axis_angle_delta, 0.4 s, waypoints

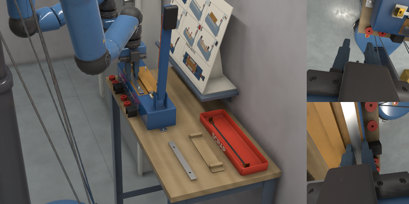R 380 70 84, 0 0 -100, -99 17 0, 17. L 373 246 127, 0 0 -100, -17 -98 0, 32. Base. Camera -326 -1362 974, 41 74 -53, 88 -48 0

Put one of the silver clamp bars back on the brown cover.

right position: 0.0 0.0 0.0; gripper: 3.3
left position: 0.0 0.0 0.0
base: 0.0 0.0 0.0
